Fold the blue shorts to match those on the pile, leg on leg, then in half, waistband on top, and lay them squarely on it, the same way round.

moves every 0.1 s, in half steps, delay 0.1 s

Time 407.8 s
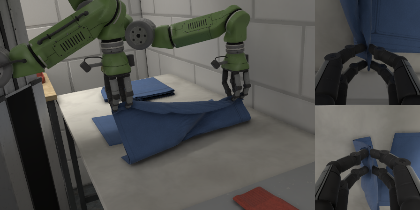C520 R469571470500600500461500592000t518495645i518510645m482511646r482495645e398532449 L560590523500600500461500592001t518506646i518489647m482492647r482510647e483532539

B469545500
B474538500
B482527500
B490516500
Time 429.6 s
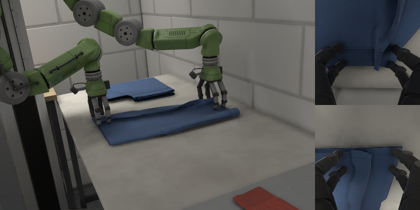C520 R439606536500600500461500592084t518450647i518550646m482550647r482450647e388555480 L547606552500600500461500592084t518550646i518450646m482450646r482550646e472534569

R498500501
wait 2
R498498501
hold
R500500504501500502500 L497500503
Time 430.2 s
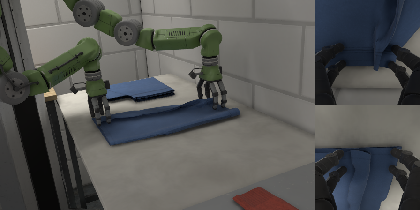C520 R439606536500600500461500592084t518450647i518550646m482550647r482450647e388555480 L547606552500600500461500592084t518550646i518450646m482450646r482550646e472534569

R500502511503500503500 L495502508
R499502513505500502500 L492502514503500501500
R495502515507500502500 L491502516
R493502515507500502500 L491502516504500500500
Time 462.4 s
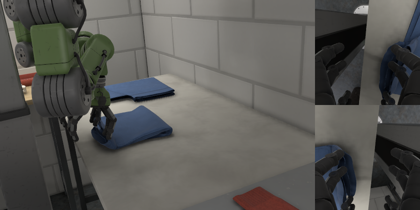C520 R444597474478597488415475454084t518450646i518550647m482550647r482450646e453543405 L427597503478597489585525546084t518550646i518450647m482450646r482550647e380544557

R490504495499500503500 L492504495499500503500
hold
hold
hold
hold
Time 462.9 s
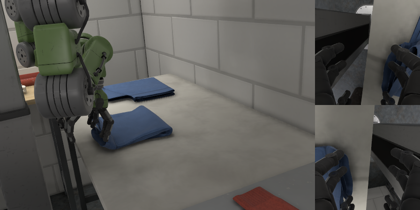C520 R442597473477597488415474454084t518450646i518550647m482550647r482450646e454543405 L426597503477597488585526546084t518550646i518450647m482450646r482550647e381544557

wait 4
R500494500t500501500i500498500m500498500r500503500 L499494503t500499500i500502500m500503500r500498500
R501488502t500507500i500492500m500492500r500508500 L498488505t500493500i500507500m500509500r500493500
R503484501501502497500t500511500i500488500m500488500r500512500 L499484509499502498500t500489500i500511500m500513500r500488500
R505482502t500510500i500488500m500488500r500512500 L502482512501502497500t500490500i500511500m500512500r500488500e493498498
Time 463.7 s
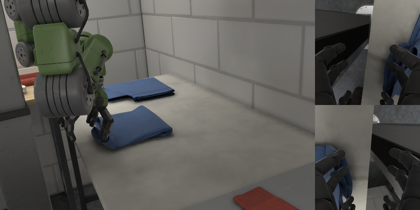C520 R442595474478597488414475455070t518457646i518543647m482544647r482457646e454542405 L426595504477597488585526545071t518543646i518456647m482458646r482544647e380543557

R506480504t500506500i500495500m500495500r500505500 L505480513t500494500i500505500m500505500r500495500e493500494
R509478507t500504500i500496500m500495500r500504500 L506478517t500496500i500505500m500503500r500495500
R514478510501502497500t500503500i500494500m500494500r500506500 L510478520501502497500t500497500i500506499m500505500r500494499
R519478510t500513498i500479496m500479496r500521496 L514478525t500487498i500521496m500521496r500479496
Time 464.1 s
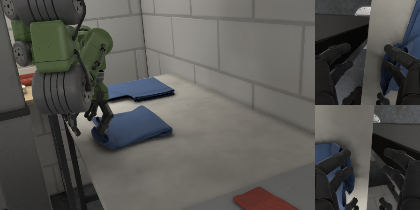C520 R444591475479597489414476455056t518464646i518536647m482536647r482465646e453541406 L428591507479597489586524545056t518536646i518464647m482465646r482536647e377542556

R522478513501502497500t500504499i500494499m500494499r500506499 L519478527501502497500t500498500i500503500m500503500r500497500
R527480516501502497500t500498501i500505501m500505501r500494501 L524480531502502499500t500502501i500496501m500494501r500505501
R533480520501502497500r500489502 L530482536501502497500t500506501
R540482521501502497500 L534484539503502497500
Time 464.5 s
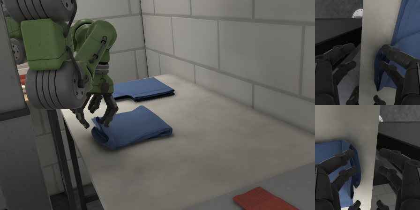C520 R450587478480597490413478456050t518466647i518532647m482532647r482467646e449539410 L432587513480597489587523544051t518534647i518467647m482467646r482533646e375538549

R545486524501502497500 L539486543503502497500i500498500m500498500
R546488526500502496500t500499500 L545488545503504497500
R552490530 L550490548
R555494533501502497500 L552492549503502497500
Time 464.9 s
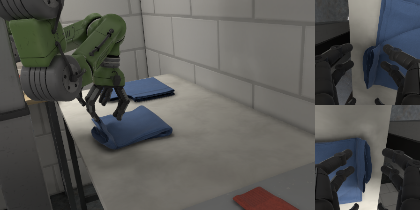C520 R459584483482598491412479457053t518465647i518534647m482534647r482465647e445537418 L441584523481598491588521542054t518535647i518465647m482465647r482535647e378535539

R557498532503502497500 L555496550503502497500
R559500533502502495500 L557500549
R561502533 L559504549500502496500
R562504535501502497500 L559506549502502495500
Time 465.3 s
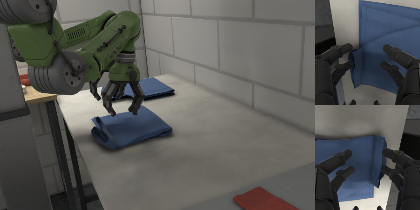C520 R472584490483598492411481458053t518465647i518534647m482535647r482465647e446537429 L453584533483598492589519541054t518535647i518465647m482465647r482535647e388534533

R559508533503502497500 L558508547
R559510532502502495500 L557508545503502497500
R556512530 L556512541
R554512529501502497500 L553514538503502497500
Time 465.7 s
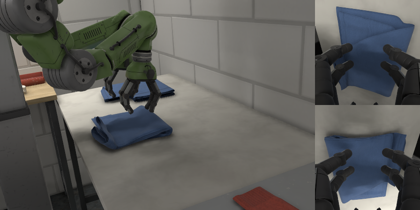C520 R484586497485599493410483459053t518465647i518534647m482535647r482465647e450539439 L465586542484599493590517541054t518535647i518465647m482465647r482535647e400536532

R550514526503502497500e524506536 L549514535503502497500
R545514524e522502530 L545514530500502496500
R540514521500502496500 L539514526500502496500
R535512519 L534514523
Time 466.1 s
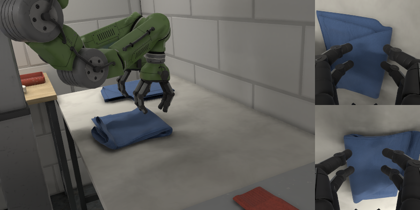C520 R494590502486599494409485460053t518465647i518534647m482535647r482465647e455540447 L475590549486599494591515539054t518535647i518465647m482465647r482535647e410539534

R529512515501502497500 L529510519
R524510512 L523510515
R513506506 L514504508
hold
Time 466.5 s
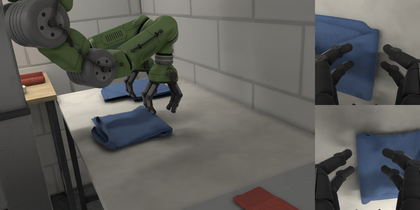C520 R499592505487599494409485461053t518465647i518534647m482535647r482465647e459541450 L480592552486599494591515539054t518535647i518465647m482465647r482535647e415540536

L497498499
R497498499
hold
hold
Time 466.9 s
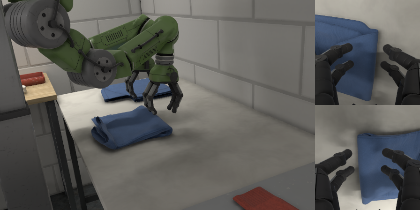C520 R499592505487599494409486461053t518465647i518534647m482535647r482465647e458541450 L480592552487599494591515539054t518535647i518465647m482465647r482535647e415540536

R500504500 L499506498
R498510501 L499512498
R498518501 L499516498
R497520499 L499520496
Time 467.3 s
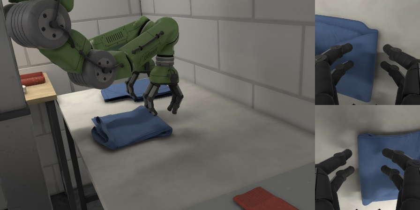C520 R499594505487599494409486461053t518465647i518534647m482535647r482465647e459542450 L480594552486599494591515539054t518535647i518465647m482465647r482535647e415541536

R499524498 L499524496
R498526501 L499526498
R500528500 L499528498
R498528501 L501528497
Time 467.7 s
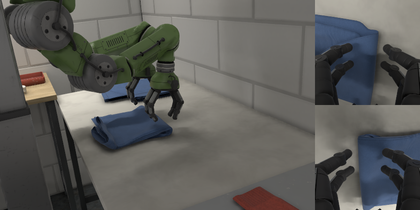C520 R499599505487599494409485461053t518465647i518534647m482535647r482465647e458545450 L480599552486599494591515539054t518535647i518465647m482465647r482535647e414544536

R498528501 L499528498
R498528501 L499526498
R497526499 L499526496
R498522501 L499524496
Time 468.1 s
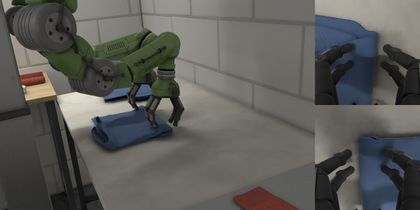C520 R499605506487599494409485461053t518465647i518534647m482535647r482465647e458547450 L480605552486599494591515539054t518535647i518465647m482465647r482535647e414547536

R497518499 L499518498
R499514498 L499512498
R499506498 L497508499502500499500
hold
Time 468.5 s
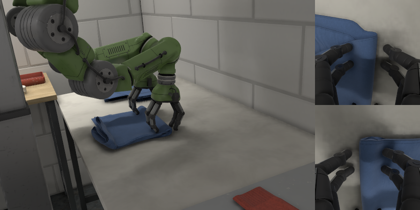C520 R499608506487599494409486461053t518465647i518535647m482535647r482465647e458548450 L481608551487599495591514539054t518535647i518465647m482465646r482534646e414548536

hold
Ri500501500
Rt500503500i500497500m500497500r500503500 Lt500497500i500503500m500503500r500498500
R497502499t500505500i500495500m500495500r500505500 Lt500495500i500505500m500505500r500495500
R495500498t500505500i500495500m500495500r500505500 L493500498
R492500496t500505500i500495500m500495500r500505500 L492500496t500495500i500505500m500505500r500495500
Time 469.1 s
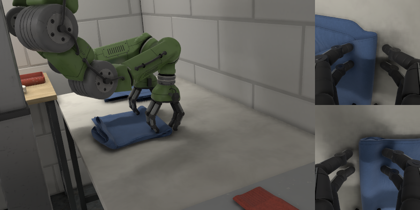C520 R499608506487599494409486461047t518469647i518532647m482532647r482469647e458548450 L480608551487599495591514539046t518531647i518469647m482468647r482531646e414548535

R492500496t500505500i500495500m500494500r500505500 L492500496t500495500i500505500m500505500r500496500
R492500496t500505500i500495500m500494500r500505500 L492498496t500495500i500505500m500505500r500495500
R492500496t500506500i500494500m500494500r500505500 L492498496t500495500i500505500m500505500
R494500496t500506500i500494500m500494500r500505500 Lt500495500i500505500m500505500r500496500
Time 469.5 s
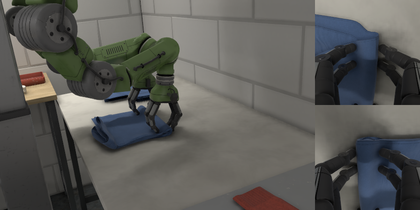C520 R498608505487599494409486461035t518475647i518526647m482526647r482474647e457548449 L479608551487599495591514539035t518525647i518474647m482473646r482526646e413548535

R494500496t500506500i500494500m500494500r500505500 L493500498t500495500i500505500m500505500r500496500
R495500498t500506500i500494500m500494500r500505500 L492500496t500495500i500505500m500505500r500496500
R493500498t500506500i500494500m500494500r500505500 L492500496t500495500i500505500m500505500r500496500
R492500496t500506500i500494500m500493500r500505500 L494500496t500495500i500505500m500505500r500495500
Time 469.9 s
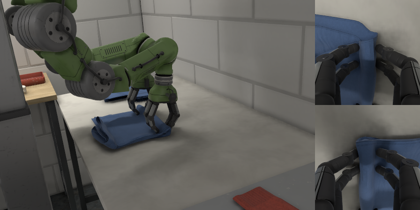C520 R497608505487599494409486461024t518482647i518522647m482522647r482479647e457548448 L478608550487599495591514539025t518519647i518479647m482477647r482523646e411548535

R494500496t500506499i500494499m500493499r500505500 L493500498t500495500i500505500m500505500
R494502496t500507499i500493499m500493499r500506500 L493500498t500495500i500506500m500505500r500495500
R492502496i500493499m500493499r500506499 L493500498t500494500i500506500m500505500r500495500
R492502496t500506499m500493499r500507499 L492500496t500494500i500506500m500506500r500494500
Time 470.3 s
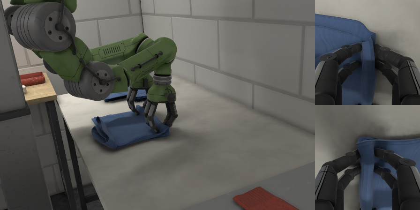C520 R496608504487599495409486461015t518487647i518518647m482517647r482483647e456548447 L477608550487599495591514539014t518514647i518484647m482481647r482520647e410548534

R492500496t500501499i500493499m500493499r500507499 L492500496t500494499i500506499r500494499
Rm500493499r500507499 Lt500493499i500507499m500507499r500493499
R497502497i500493499m500493499r500507499 Lt500493499i500507499m500507499r500493499
Ri500493499m500493499r500503499 Lt500496499i500507499m500507499r500493499
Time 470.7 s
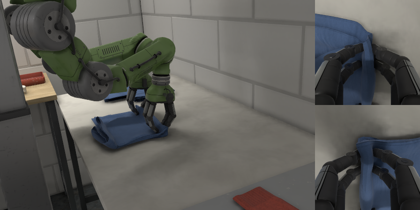C520 R495608504487599495409486461013t518485647i518514648m482513648r482485648e456548447 L476608549487599495591514539005t518509648i518488648m482484648r482516648e410548534

Ri500493499m500497499 Lt500499499i500503499m500507499r500493499
Rt500513495i500482492m500481491r500520491 Lt500491496i500512495m500512496r500488496
Rt500524488i500467481m500466480r500536480 Lt500479490i500528485m500528486r500472486
Rt500531481i500458470m500458469r500545469 Lt500470481i500540472m500540473r500460473
